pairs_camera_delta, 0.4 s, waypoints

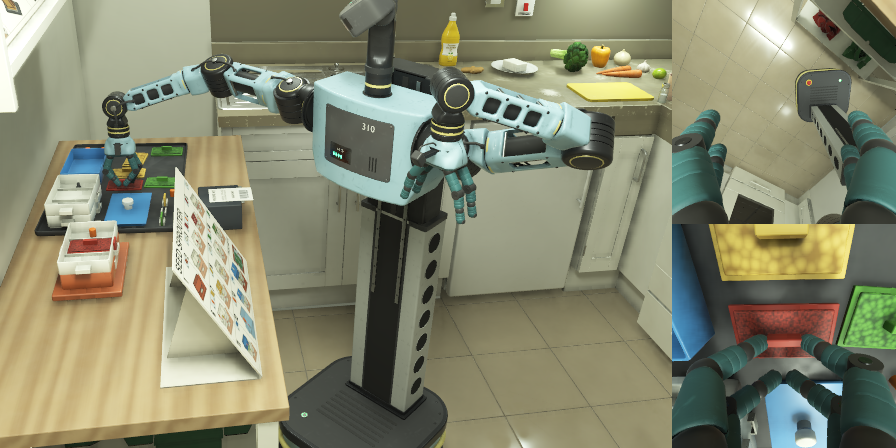R -613 -125 2003, -3 92 38, 99 -3 14, 27, tips 19 -21 131, 19 22 131, -19 9 127, -19 -10 127. L 195 -43 1325, -4 87 49, -71 -37 60, 112, tips 19 66 131, 19 -66 131, -19 -66 131, -19 66 131. Base. Camera 927, 4 -87 -49

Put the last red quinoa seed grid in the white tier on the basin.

R: position x=+1 y=-18 z=-10 grip=-15 thumb thumb_x=+0 thumb_y=+10 thumb_z=-3 index index_x=+0 index_y=-14 index_z=-4 middle middle_x=+0 middle_y=-1 middle_z=+0 ring ring_x=+0 ring_y=+2 ring_z=+0 | L: position x=+0 y=+0 z=+0 rotation rx=+0.1 ry=+0.0 rz=+0.0 | base forward=+0 left=+0 turn_left=+0.0
